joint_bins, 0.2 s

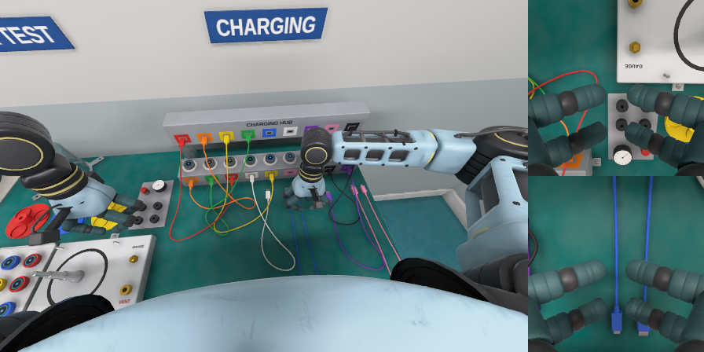R joints 80 50 -98 122 89 -85 -18, 321 -149 822, -25 -1 -97, 0 100 -1, 13, tips 19 -15 109, 19 15 109, -19 15 109, -19 -15 109. L joints 102 92 -95 140 104 -102 -40, 268 303 945, -20 0 -98, 0 100 0, 14, tips 19 15 109, 19 -15 109, -19 -15 109, -19 15 109. Torso joints 646. Base. Head -6 57. Camera 122 -6 1332, 53 -5 -84, -10 -100 0

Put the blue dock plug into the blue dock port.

129 128 126 128 129 129 128 31 128 128 128 128 128 128 128 128 128 128 128 128 128 128 128 128 128 128 128 32 128 128 128 128 128 128 128 128 128 128 128 128 128 128 128 128 128 128
